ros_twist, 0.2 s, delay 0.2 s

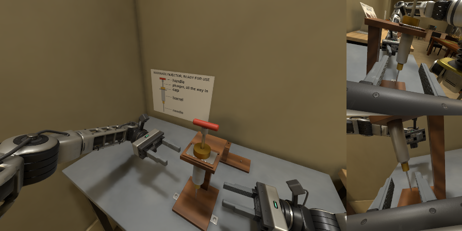R 352 -154 132, 38 93 0, 93 -38 0, 42. L 447 5 190, -60 -80 0, -80 60 0, 60. Base. Camera 131 -1 506, 88 -1 -48, -1 -100 0

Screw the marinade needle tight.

right_twist: {linear: {x: 0.000, y: 0.000, z: 0.000}, angular: {x: 0.00, y: 0.00, z: 0.00}}
right_gripper: {position: 0.042}
left_twist: {linear: {x: 0.000, y: 0.000, z: 0.000}, angular: {x: 0.00, y: 0.00, z: 0.00}}
left_gripper: {position: 0.060}
cmd_vel: {linear: {x: 0.000, y: 0.000}, angular: {z: 0.00}}
